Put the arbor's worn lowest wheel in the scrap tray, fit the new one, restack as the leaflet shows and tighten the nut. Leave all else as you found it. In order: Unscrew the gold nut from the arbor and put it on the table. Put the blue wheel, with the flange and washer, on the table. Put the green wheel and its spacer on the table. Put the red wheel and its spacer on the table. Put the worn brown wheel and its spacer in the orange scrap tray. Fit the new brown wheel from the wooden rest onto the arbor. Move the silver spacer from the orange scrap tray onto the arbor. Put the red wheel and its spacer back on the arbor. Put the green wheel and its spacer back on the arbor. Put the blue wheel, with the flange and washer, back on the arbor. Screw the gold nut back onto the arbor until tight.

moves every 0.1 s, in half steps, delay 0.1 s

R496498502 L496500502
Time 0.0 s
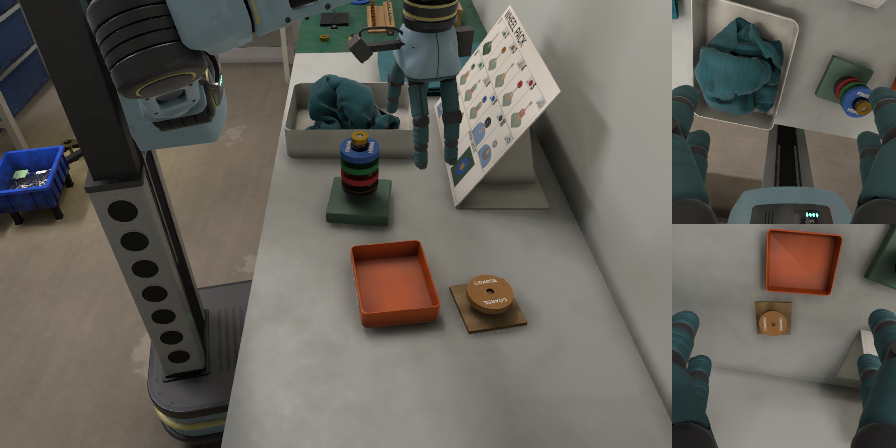C542 R525597399500600500481500598112t519434631i519566631m481566631r481434631e452558379 L527586514500600500519500402111t519566631i519434631m481434631r481566631e461548551

B495497494
B484491480
B470483462
R487498490 B460478449
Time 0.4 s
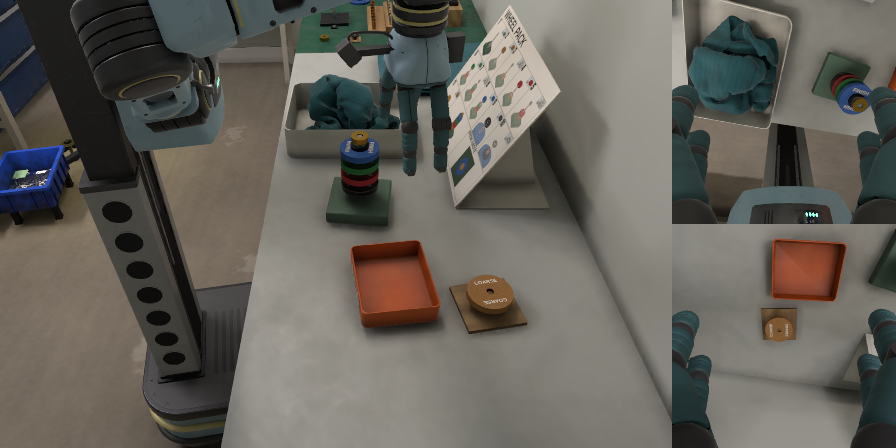C542 R519597393499600499485500599112t519434631i519566631m481566631r481434631e447558376 L525587508499600499515500401111t519566631i519434631m481434631r481566631e460548547

L484492488 B457476445
B461479451
B472485465
B488493484
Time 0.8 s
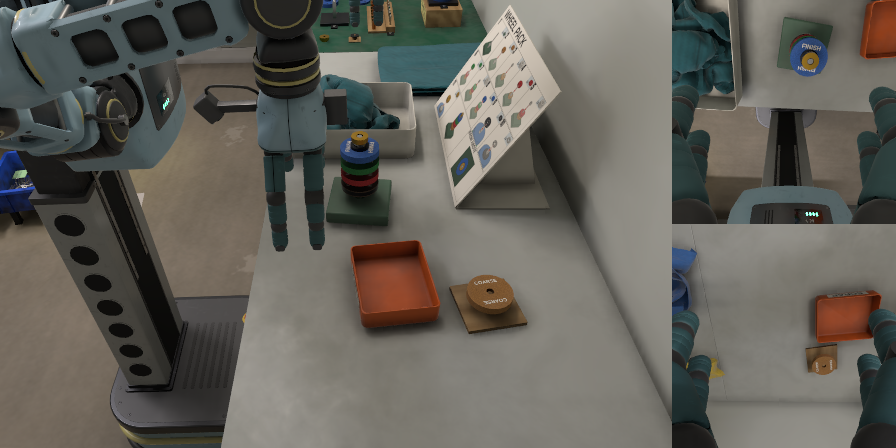C542 R485597363500600501500499600112t519434631i519566631m481566631r481434631e415558360 L508585475501600501500501400111t519566631i519434631m481434631r481566631e454548527

hold
hold
hold
hold
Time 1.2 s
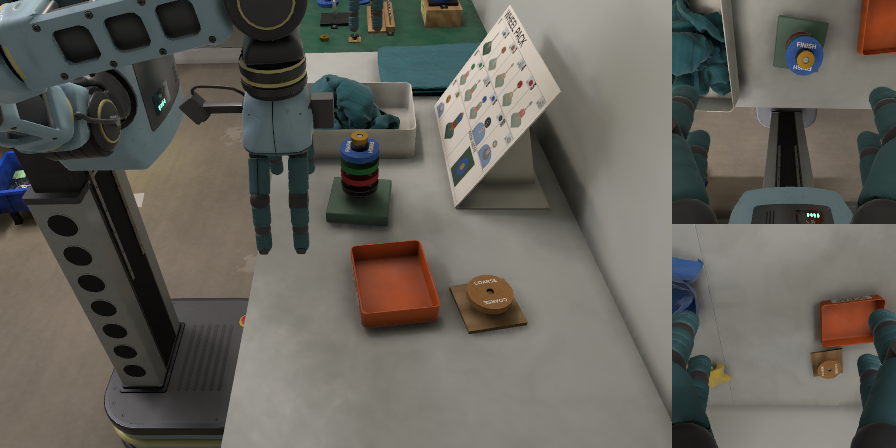C542 R486597363499600500501500600112t519434631i519566631m481566631r481434631e410558358 L511586476499600500499500400111t519566631i519434631m481434631r481566631e453548524

hold
hold
hold
hold
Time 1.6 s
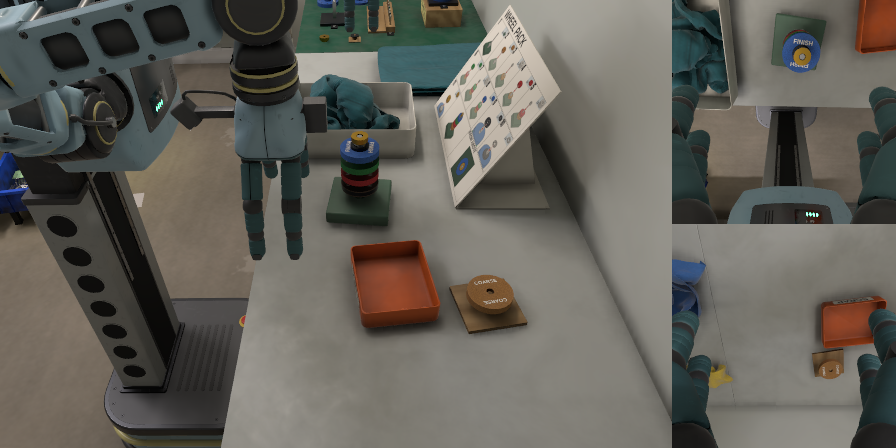C542 R484596362500600500501500600112t519434631i519566631m481566631r481434631e409558358 L509585474500600500499500400111t519566631i519434631m481434631r481566631e452548524

hold
hold
hold
hold
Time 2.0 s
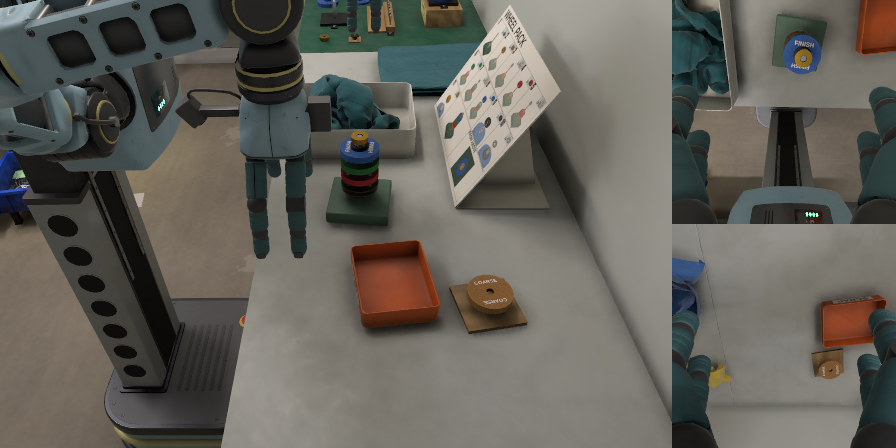C542 R484597362500600500501500600112t519434631i519566631m481566631r481434631e410558358 L509586475500600500499500400111t519566631i519434631m481434631r481566631e452548524

L499500524
L501500548
L499500583
L498498607
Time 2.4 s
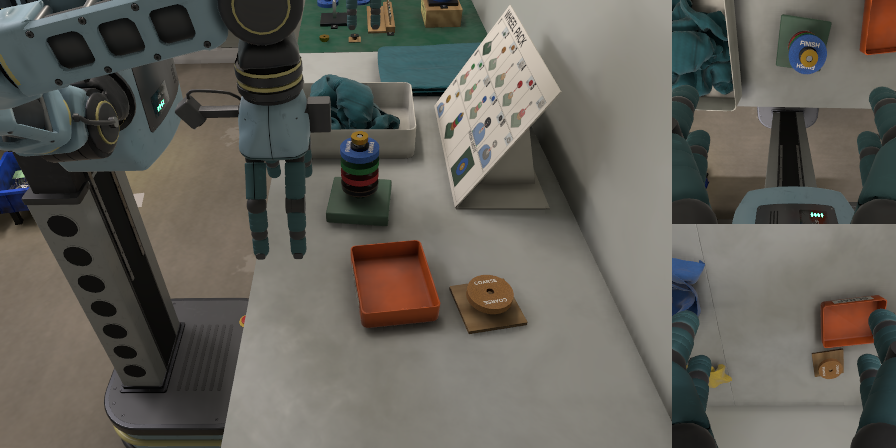C542 R484597362500600500501500600112t519434631i519566631m481566631r481434631e410558358 L509586479500600500499500400111t519566631i519434631m481434631r481566631e452548526

L499498623
L498498630
L500498631
L500500631
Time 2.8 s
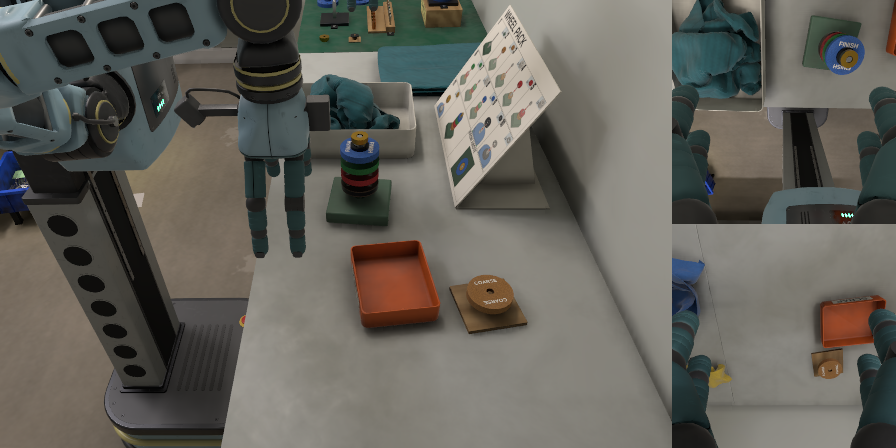C542 R484596362500600500501500600112t519434631i519566631m481566631r481434631e410558358 L510586499500600500499500400111t519566631i519434631m481434631r481566631e449546542

L500500628e488524584
L500500621e491530577
L500500598
L499500573
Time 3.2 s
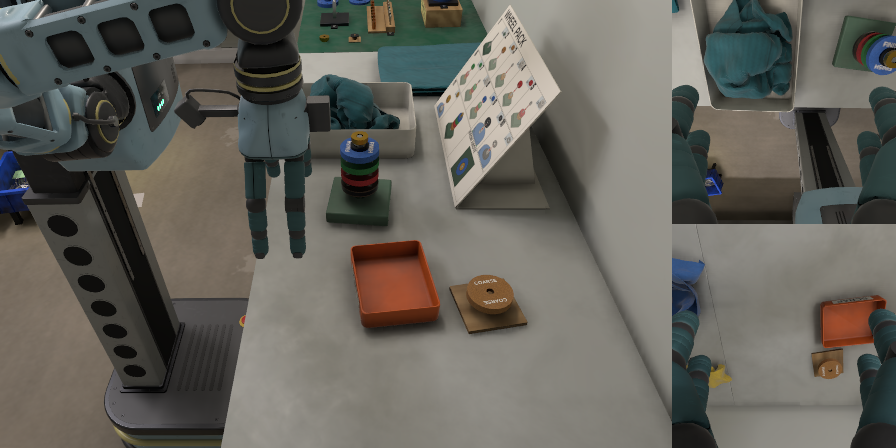C542 R484597362500600500501500600112t519434631i519566631m481566631r481434631e410558358 L510586520500600499499499400111t519566631i519434631m481434631r481566631e446549557

L498498542
L498498519
hold
hold
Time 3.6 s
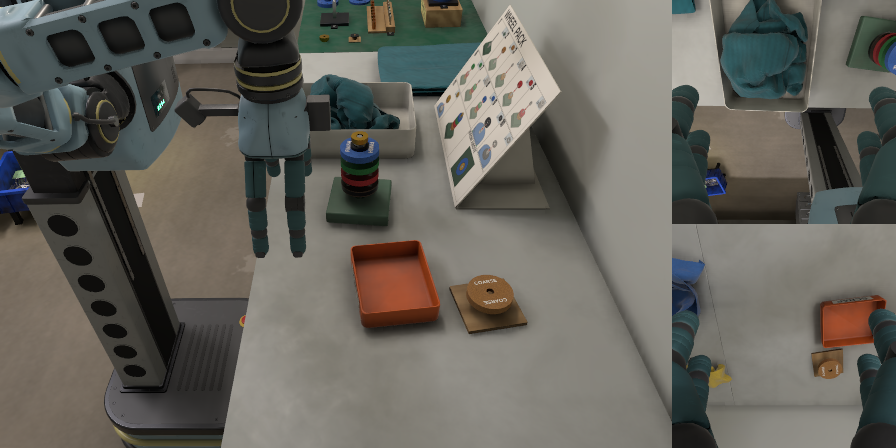C542 R484596362500600500501500600112t519434631i519566631m481566631r481434631e410558358 L510586527500600500499500400111t519566631i519434631m481434631r481566631e445552562

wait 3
L496498502
L495498504
hold
hold
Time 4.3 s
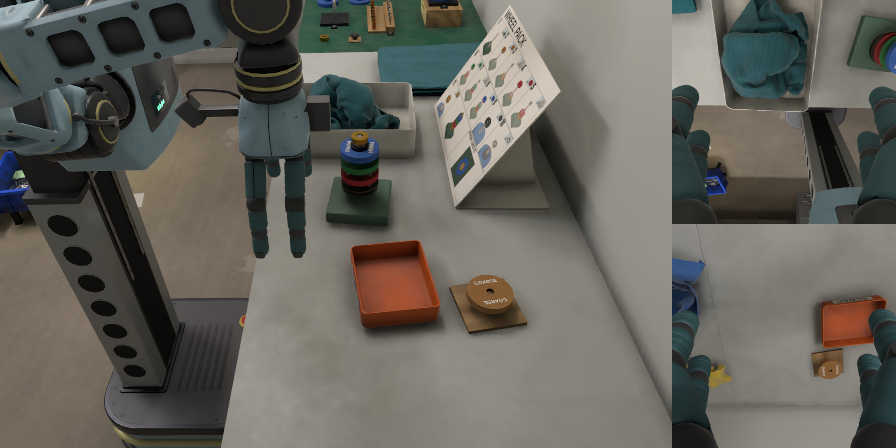C542 R484597362500600500501500600112t519434631i519566631m481566631r481434631e410558358 L510586528500600500499500400111t519566631i519434631m481434631r481566631e445552562

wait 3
R496500499504502498500
R494504498512504494500
R492510497523506490500
R491516498531508486500e475544470
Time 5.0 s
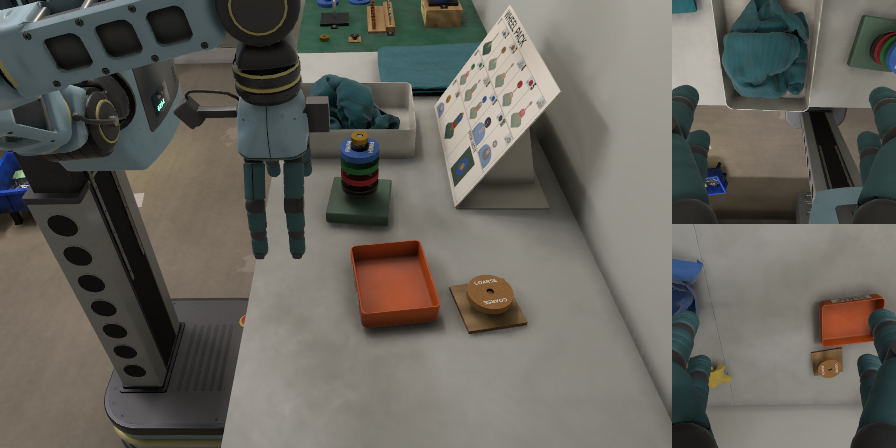C542 R484597362501600503502497600112t519434631i519566631m481566631r481434631e409559357 L510586528500600500499500400111t519566631i519434631m481434631r481566631e444552562

R492522504542508482500e472560464
R498524516551506479500
R509526535563502478500
R522522557568496477500e502610458
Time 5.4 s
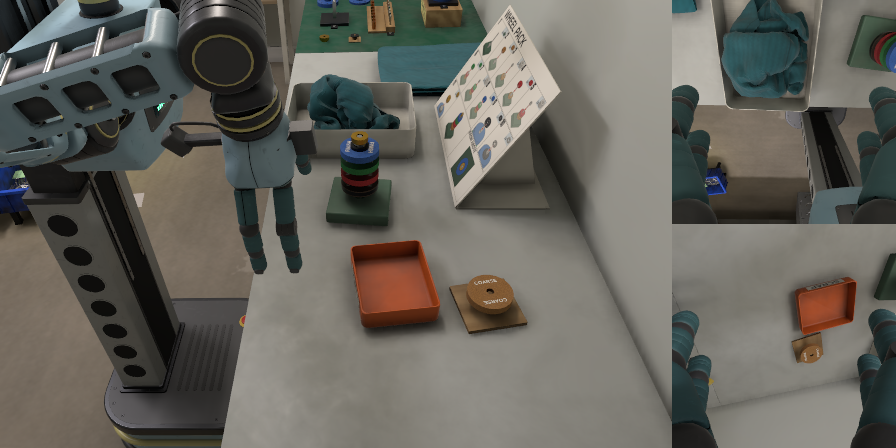C542 R484600363511596525505475597112t519434631i519566631m481566631r481434631e404569351 L510586528500600500499500400111t519566631i519434631m481434631r481566631e444552562

R532514586575490477500e524622463
R542498616577480479500e549624472
R550490645575472485500e581626487
R562516656558474504500e619622503
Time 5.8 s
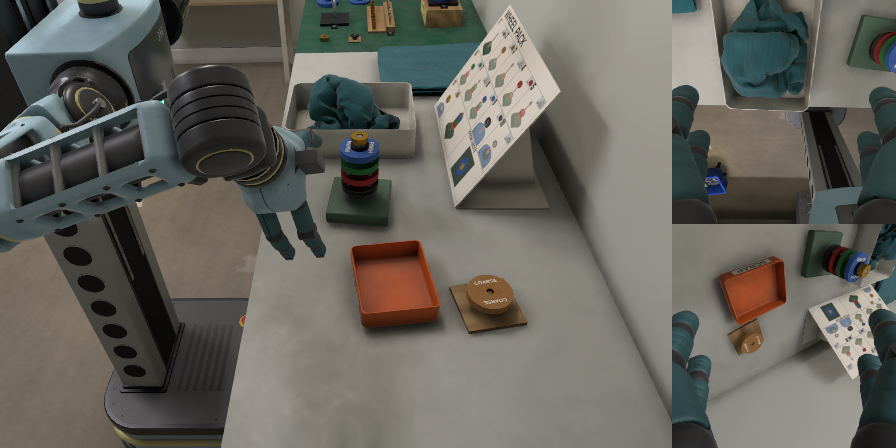C542 R489602376521575563495437577112t519434631i519566631m481566631r481434631e406588344 L510585527500600500499500400111t519566631i519434631m481434631r481566631e445552562

R571552661535480527500e644602525
R575578671509482545500e663574550
R566582690485482549500e669544572
R551574703463484545500e669510592
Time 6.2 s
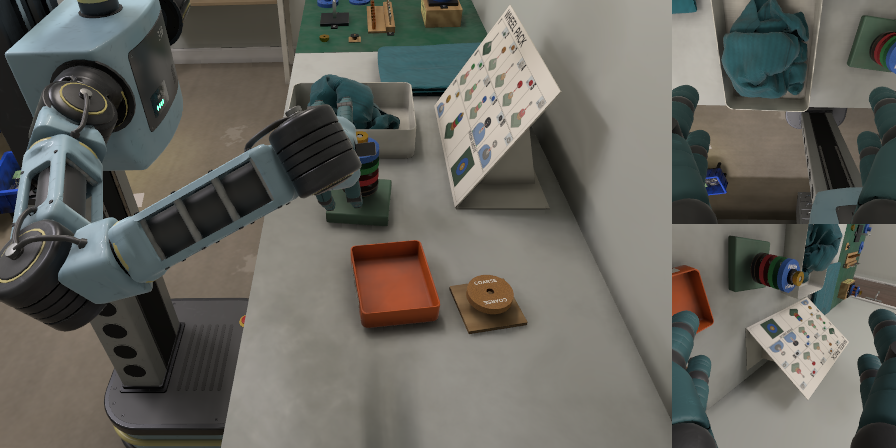C542 R500608403504557582494418557112t519434631i519566631m481566631r481434631e428607347 L510586527500600500499500400111t519566631i519434631m481434631r481566631e444552562

R531564706448486535500e658482609
R515554696435488523500e638456619
R503546676430494509500e619442627
R496540649425498495500e595430629
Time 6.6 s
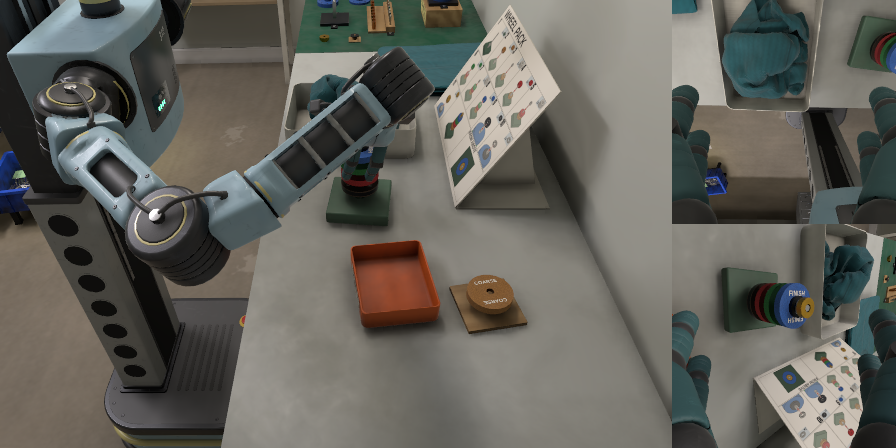C542 R507621437481574564505435576112t519434631i519566631m481566631r481434631e456606364 L510586528500600500499500400111t519566631i519434631m481434631r481566631e444552562

R496534620427504487500e570424622
R496528593431506478500e549426611
R500520568440508474500e533432601
R502512550450508474500e520442586
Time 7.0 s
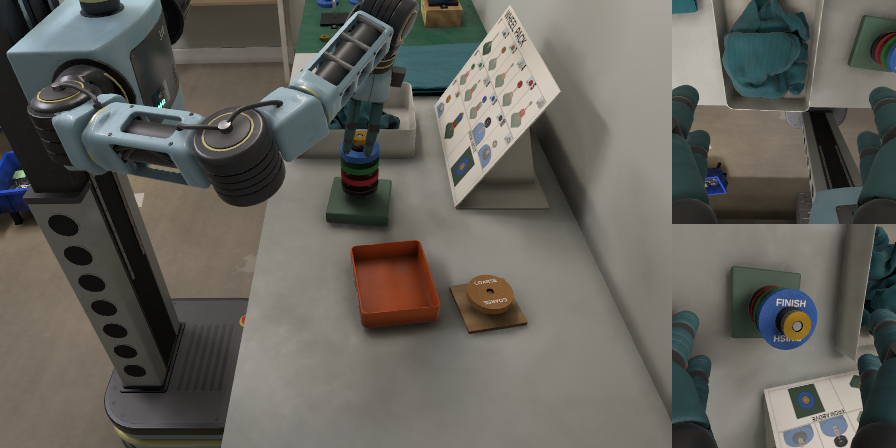C542 R507628459483595527503473596112t519434631i519566631m481566631r481434631e470594385 L510586528500600500499500400111t519566631i519434631m481434631r481566631e444551562

R504508534463508476500e512456567
R503504520475506480500
R501502508486504489500
hold
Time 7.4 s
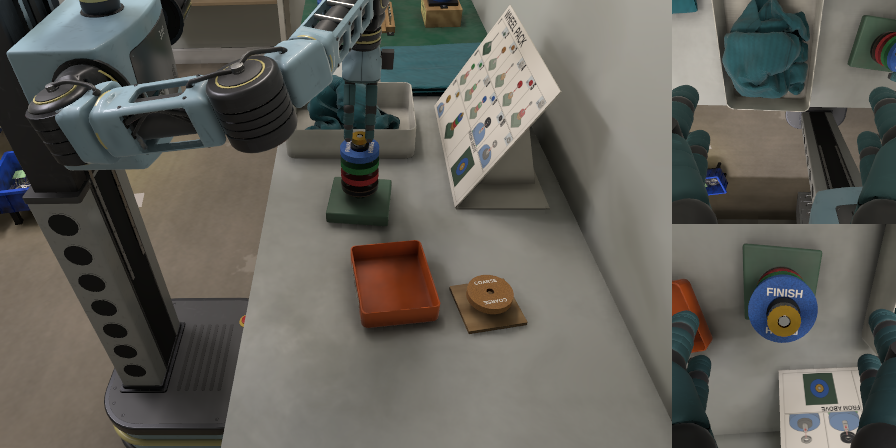C542 R508630466497600503505497600112t519434631i519566631m481566631r481434631e472586398 L510586528500600500499500400111t519566631i519434631m481434631r481566631e444551562

hold
R498498499500500497500
R498498499
hold
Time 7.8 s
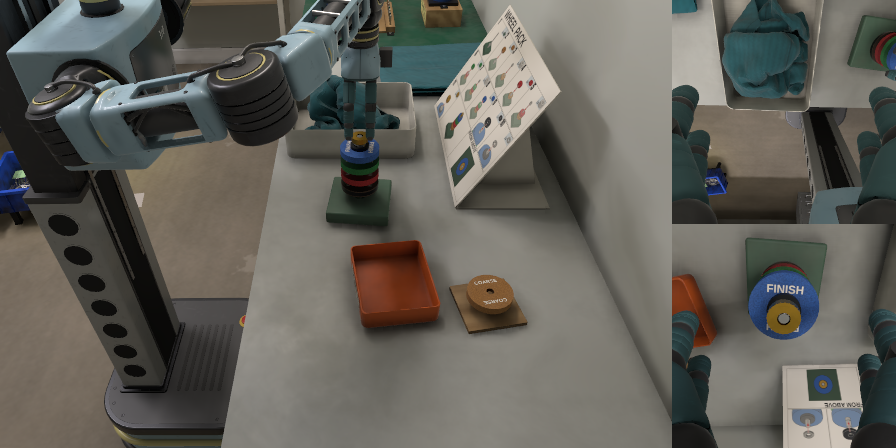C542 R508630466500600500506500600112t519434631i519566631m481566631r481434631e472585399 L510586528500600500499500400111t519566631i519434631m481434631r481566631e444551562

R498500499t500504500i500495500m500495500r500505500
R497512498t500512500i500488500m500488500r500512500
R496526499t500512500
R496546499t500511500i500489500m500489500r500511500
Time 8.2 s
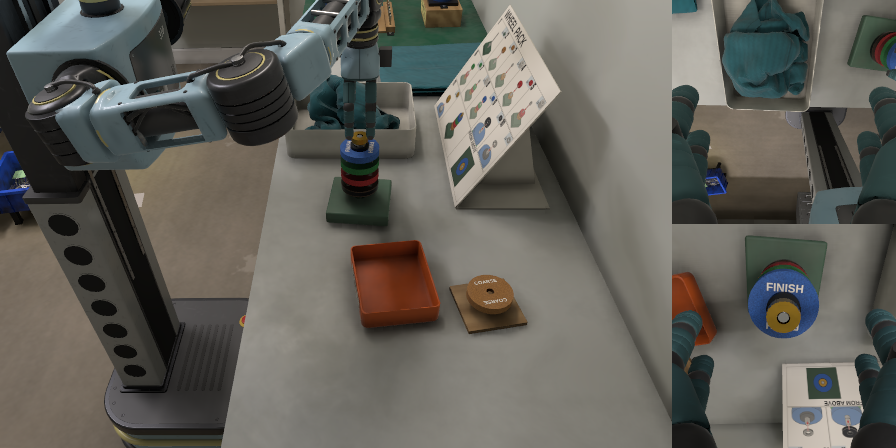C542 R508630466500600500506500600107t519439631i519562632m481562631r481438631e472585399 L510586528500600500499500400111t519566631i519434631m481434631r481566631e444551562

R497556500t500511500i500489500m500489500r500511500
R498554499t500511500i500489500m500489500r500511500
R498544499t500511500i500489500m500489500r500511500
R497526498t500511500i500489500m500489500r500511500
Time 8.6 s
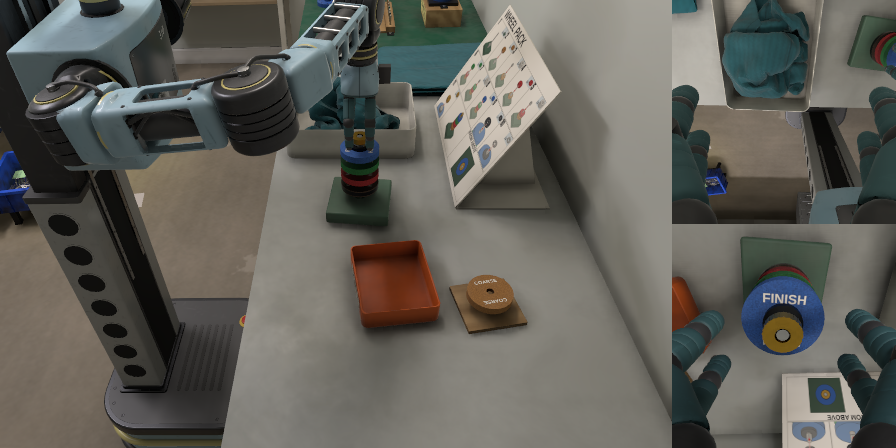C542 R508639466500600500506500600078t519453631i519548632m481548632r481452632e473589398 L510586528500600500499500400111t519566631i519434631m481434631r481566631e444551562

Rt500511500i500489500m500489500r500511500
Rt500511500i500489500m500489500r500511500
Rt500512500i500488500m500488500r500512500
Rt500512500i500488500m500488500r500512500
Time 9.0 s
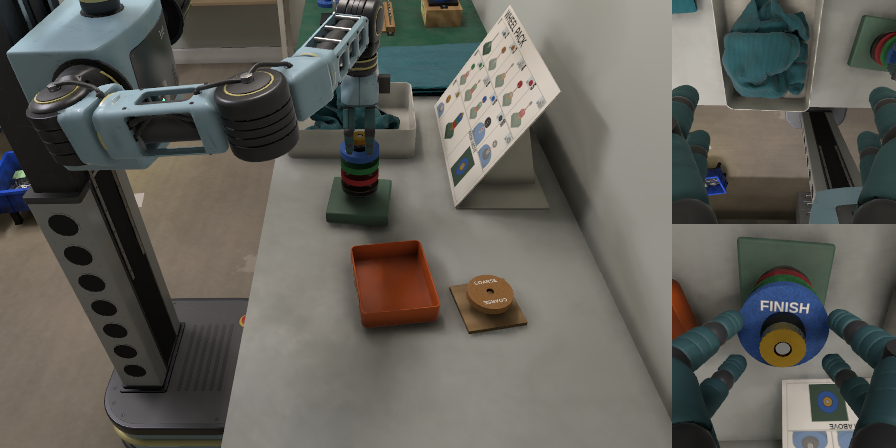C542 R508642466500600500506500600053t519467631i519536632m481536632r481464632e473590398 L510586528500600500499500400111t519566631i519434631m481434631r481566631e444551562

Rt500513500i500488500m500488500r500512500
Rt500513499i500487499m500487499r500513499
Rt500512499i500487499m500487499r500513499
R497498498t500506500i500488500m500488500r500512500
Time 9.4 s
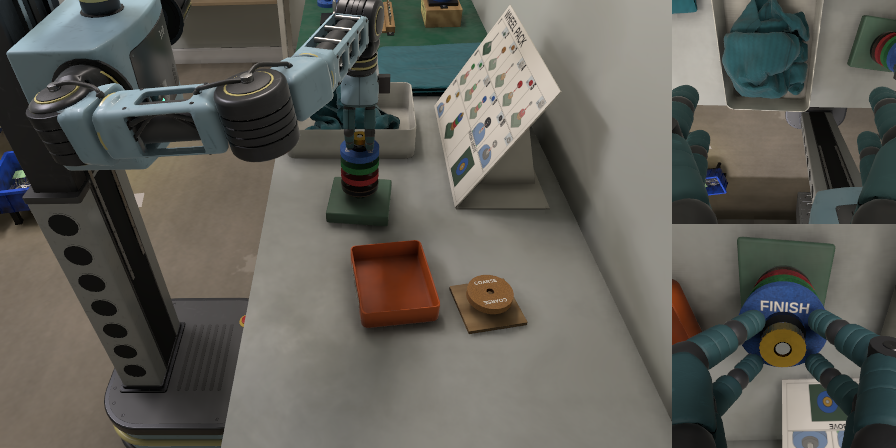C542 R508642466500600500506500600025t519482631i519523632m481523632r481477632e473590398 L510586528500600500499500400111t519566631i519434631m481434631r481566631e444551562

Rt500499500i500495500m500495500r500505500
Rt500498500i500495500m500495500r500505500
Rt500505499i500496498m500496498r500504498
Rt500508498i500493497m500492497r500507497
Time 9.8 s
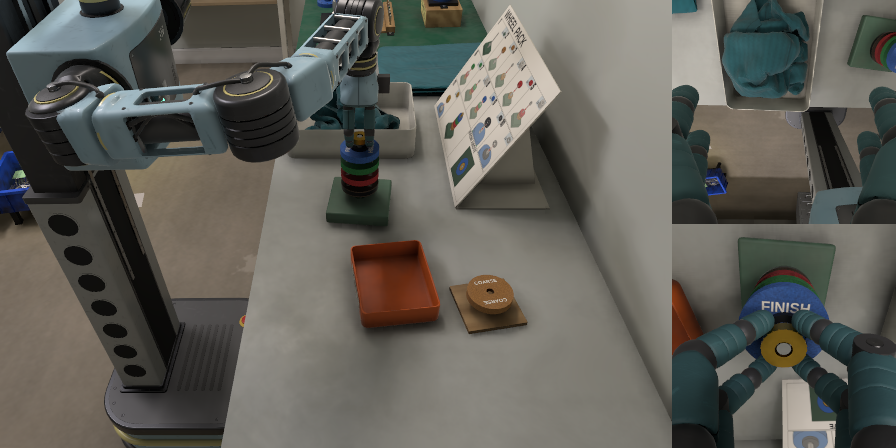C542 R508642466500600500506500600012t519485631i519513631m481514631r481487631e473590398 L510586528500600500499500400111t519566631i519434631m481434631r481566631e444551562

Rt500508498i500493497m500493497r500507497
Rt500507498i500492497m500492497r500507497
R498498499500494500500r500507497
R498498499500482500500m500493497r500507497
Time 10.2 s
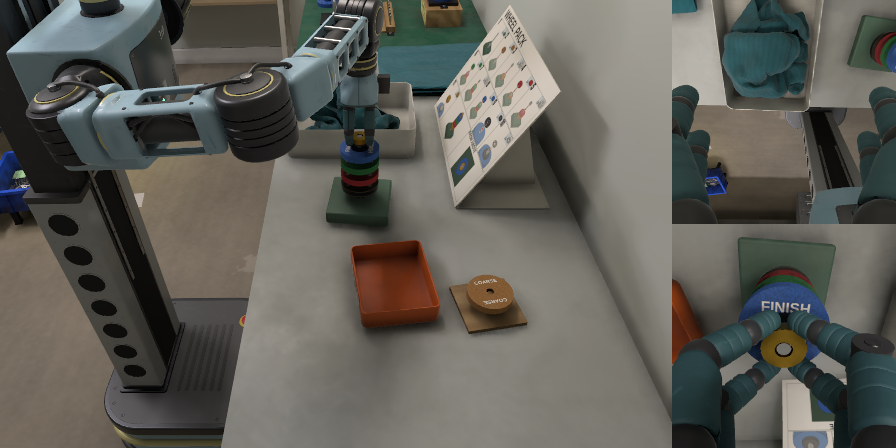C542 R508642466500600500506500600003t519491630i519510630m481510630r481490630e473590398 L510586528500600500499500400111t519566631i519434631m481434631r481566631e444551562

R498498499500466500500t499505498i500492497m500493497r500508497
R497498498500450500500m500493497
R497498498500436500500t499505498i500491497m500493497r500508497
R497498498500424500500i500490496m500493497r500509496
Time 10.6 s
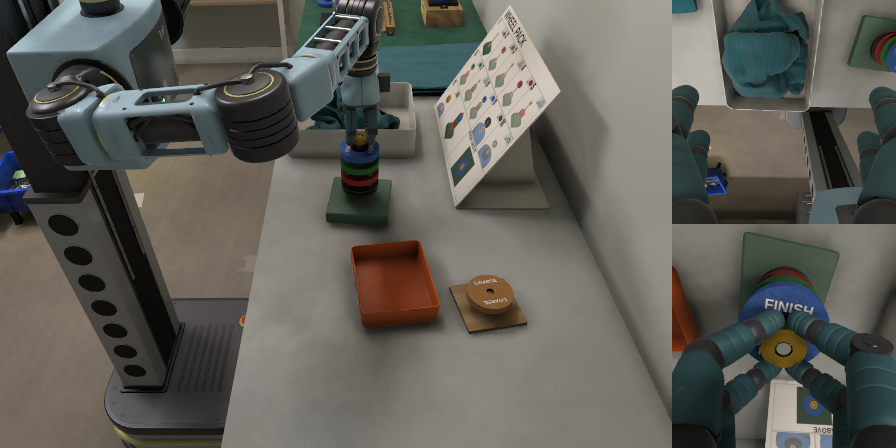C542 R508642466500600500489500599000t520493630i519510630m481507629r481491630e473590398 L510586528500600500499500400111t519566631i519434631m481434631r481566631e444551562

R497498498500412500500i500491496m500495498r500508497
R497496498500402500500t498500500i500493497m500499499r500506498
R497496498500390500500t498499501i500495498m500501500r500504499
R497496498500378500500t498498500i500496498m500501500r500502499
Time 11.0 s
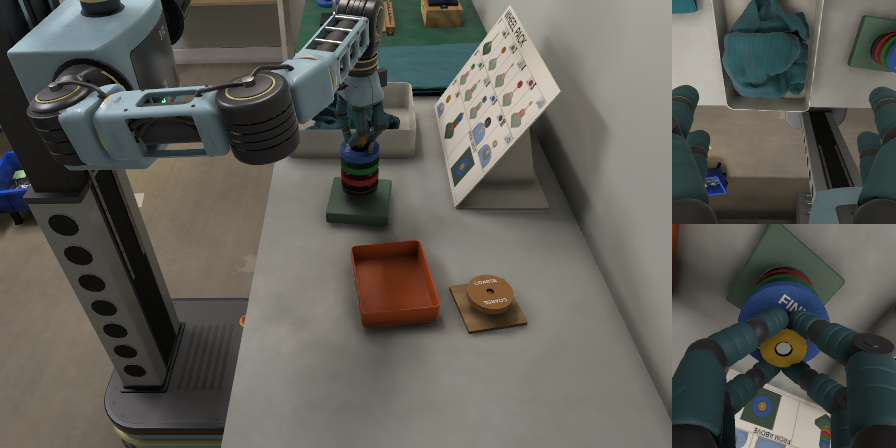C542 R508642466500600500445500583000t521495629i519511631m481506629r481491630e473591398 L510586528500600500499500400111t519566631i519434631m481434631r481566631e444551562

R497498498500368500500t498499500i500498499m500501500
R497498498500364500500t499499500m500501500r500500499
R497498498500364500500t499501500i500497499m500499500r500502500
R498498499500364500500t499504498i500492497m500493497r500507497
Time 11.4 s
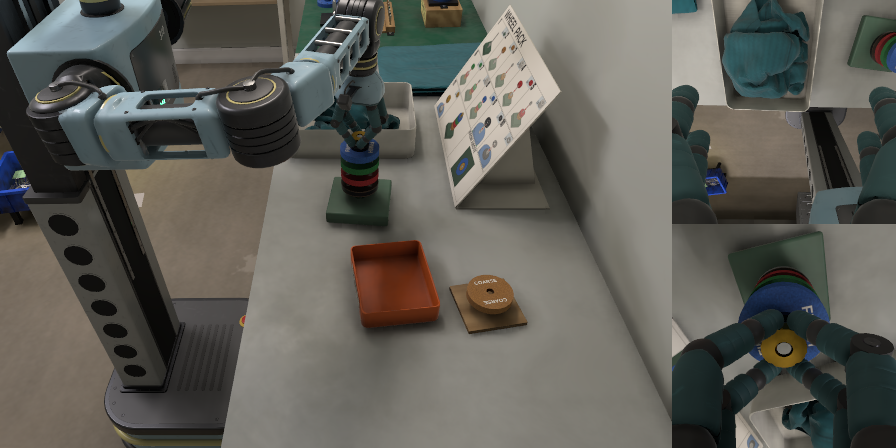C542 R508642466500600500403500524001t519492630i519510630m481509630r481491630e473592398 L510586528500600500499500400111t519566631i519434631m481434631r481566631e444551562

R498498499500364500500t499506497i500489495m500490496r500510496
R498498499501364498500i500490496m500491496
R497498498501364498500t499505498i500491496r500508496
R497498498501364498500r500508497
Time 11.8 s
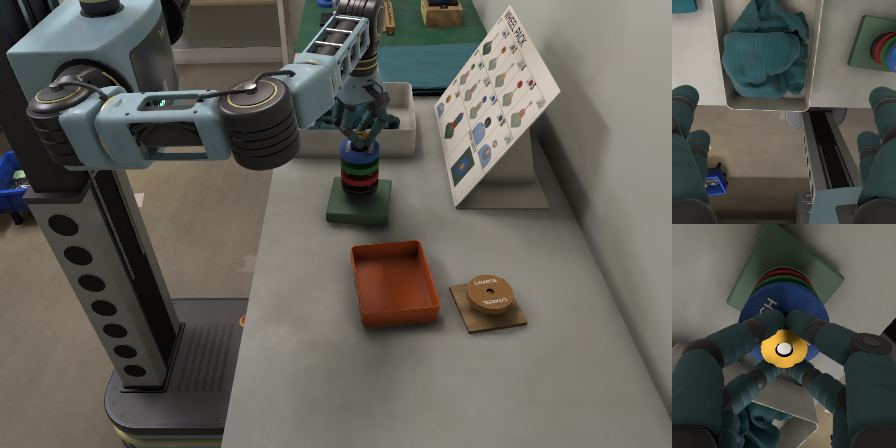C542 R508642466499600500415500447000t519493629i519509630m481508630r481492630e473593398 L510586528500600500499500400111t519566631i519434631m481434631r481566631e444551562

R498498499500364500500
R498498499500364500500
R498498499500362500500m500493497
R498498499500362500500t499504499i500492497r500507497
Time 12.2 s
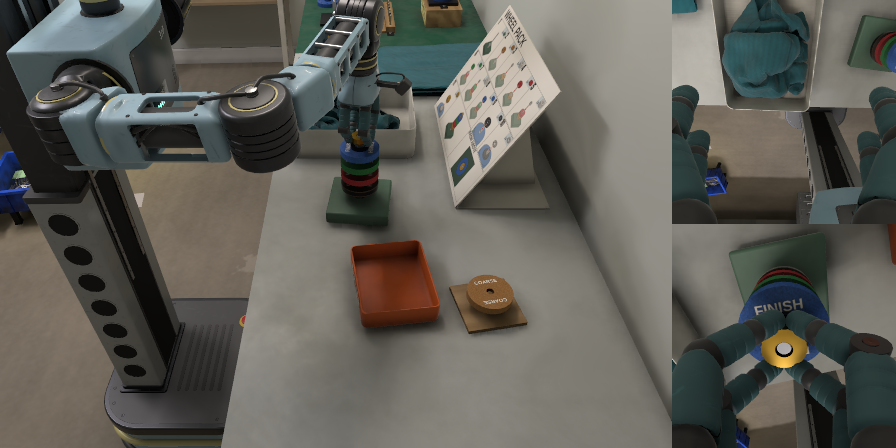C542 R508642466500600500480500402000t519493630i519509630m481508629r481492630e473594398 L510586528500600500499500400111t519566631i519434631m481434631r481566631e444551562

R498498499500364500500t499503499i500493497m500494498r500506497
R498498499500364500500i500494498m500495498
R498498499500364500500t499502499i500495498m500496498r500504498
R498498499500364500500t499501500i500496499m500497499r500503499
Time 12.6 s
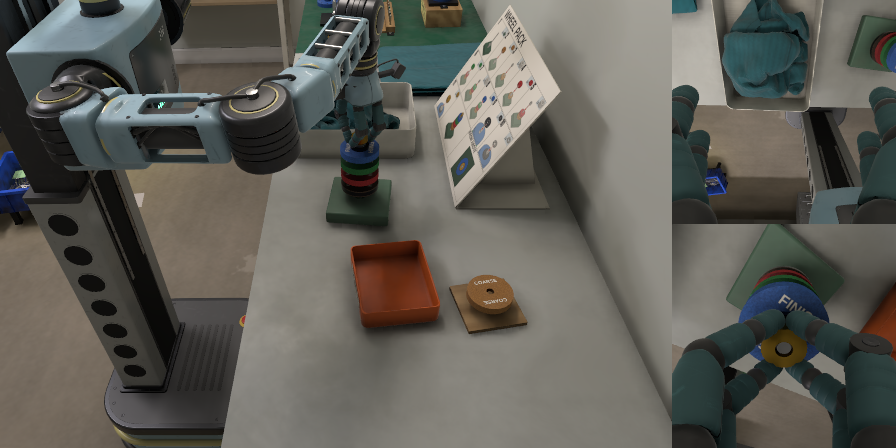C542 R508642466500600500557500418000t519493630i519509630m481508630r481492630e474595398 L510586528500600500499500400111t519566631i519434631m481434631r481566631e444551562

R498498499500364500500i500497499m500498499r500502499
R498498499500364500500t499501500
R498498499500364500500i500498499m500499499r500501499
R498498499500364500500t499500500i500499500m500499500r500501500
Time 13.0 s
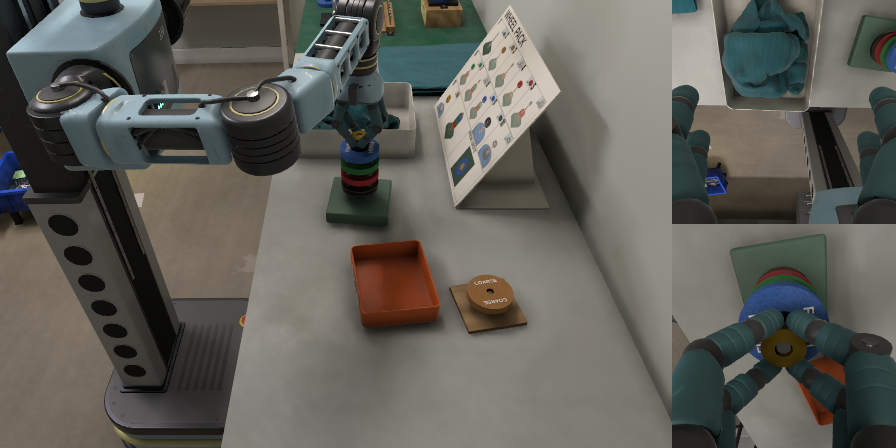C542 R508642466500600500599500483001t519492630i519509630m481509630r481491630e474595398 L510586528500600500499500400111t519566631i519434631m481434631r481566631e444551562

R498498499500364500500m500501500
R498498499500364500500r500500501
R498500499500384500500t499500500i500500499
R498500499500426500500
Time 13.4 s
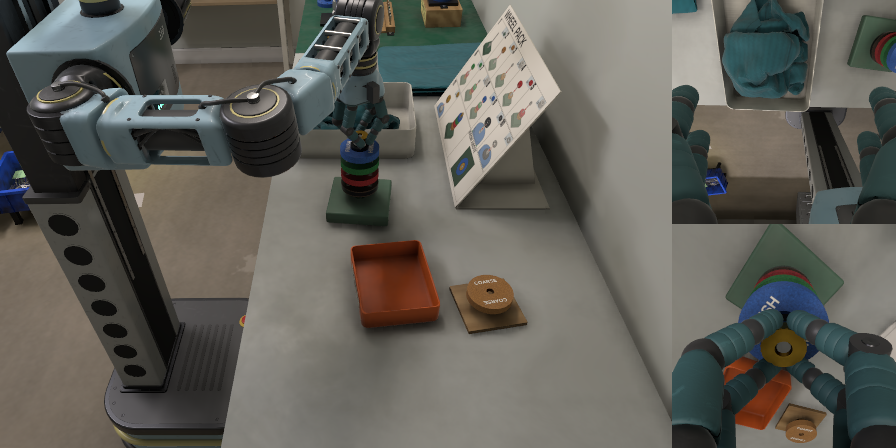C542 R508642466500600500580500559002t519492631i519510631m481509630r481490630e474596398 L510586528500600500499500400111t519566631i519434631m481434631r481566631e444551562

R498500499500466500500t499499500
Ri500499500
Rt499501500i500497500m500498500r500503499
Rt499503498i500494498m500495498r500506497
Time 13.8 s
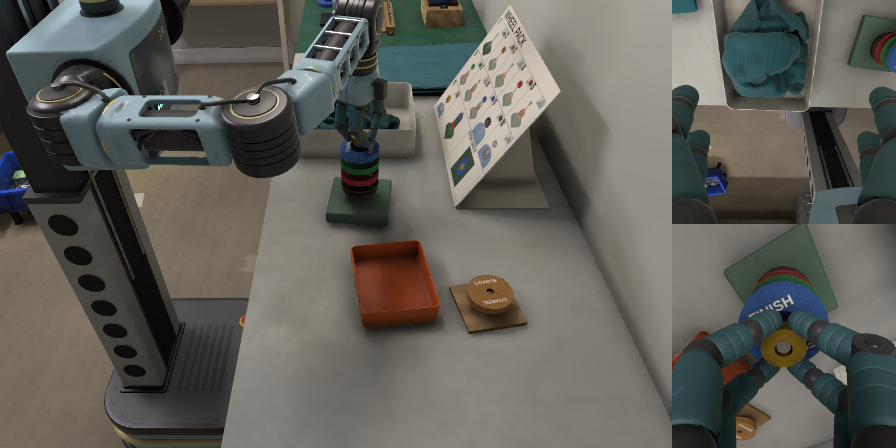C542 R508642466500600500557500582003t519491631i519511630m481510630r481490631e474596398 L510586528500600500499500400111t519566631i519434631m481434631r481566631e444551562

R497500498500500500500t499504498i500492497m500493497r500508496
R497498498t499501499i500496498m500496499r500504498
R498496499500504500500t499495501i500503500m500503501r500497500
R498496499500542500500t499491501i500508501m500508501r500492501
